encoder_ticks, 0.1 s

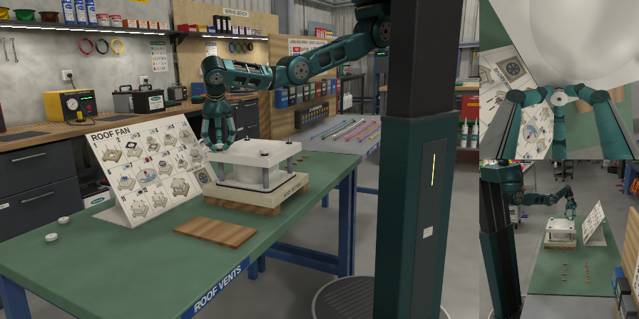R joints -87 66 35 -40 -112 -81, 174 560 990, 0 0 -100, -92 40 0, 23, tips 0 -19 152, 17 10 152, -18 10 152. Torso joints 676. Base. Camera -839 1012 1233, 86 -44 -26, -47 -88 -6
1057,2802,2444,1591,774,1123,23,0,-19,152,17,10,152,-18,10,152,676,0,0,2048

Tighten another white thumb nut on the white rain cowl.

1061,2827,2393,1603,772,1172,10,0,-20,152,18,10,152,-19,10,152,675,0,0,2048
